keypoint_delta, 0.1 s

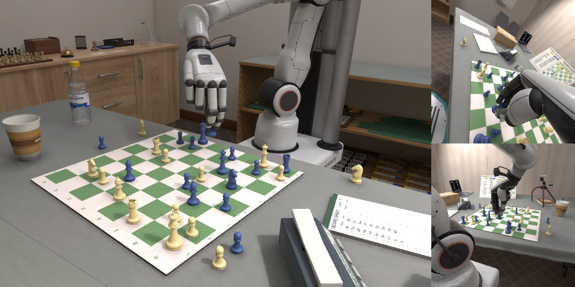R -5 311 927, -1 100 -2, 26 -1 -97, 8, tips 22 51 177, 33 81 178, 9 80 178, -14 60 80, -31 59 72. Base. Camera 415, 1 38 92, 100 -2 0

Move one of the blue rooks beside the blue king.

R511503520505499498501500514t500508498i500498499m500495498r499501500l501500500 B500500500
